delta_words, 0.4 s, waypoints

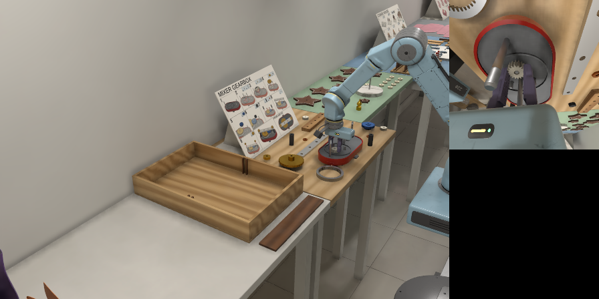R 385 801 1558, 0 100 0, -80 0 60, 24. Base. Camera 1702, -2 46 89, 100 4 0

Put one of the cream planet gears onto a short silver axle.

R down 4 tipnear 1 close 9 B500500500
